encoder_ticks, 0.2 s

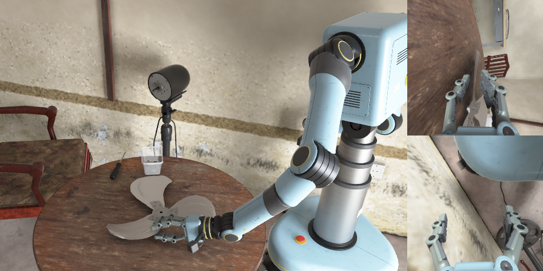R joints -10 -7 92 -7 -72 0, 267 -198 363, 0 0 -100, 0 100 0, 104. L joints -37 53 77 89 40 -116, 287 713 567, 82 52 -25, 32 -4 95, 24. Torso joints 250. Camera -400 1358 1463, 54 -66 -51, -75 -66 5
1930,1971,3093,1973,1230,2043,104,1631,2648,2928,3066,2505,725,24,250

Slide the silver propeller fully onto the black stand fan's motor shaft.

1930,1971,3093,1973,1230,2043,104,1636,2647,2925,3064,2501,725,24,250
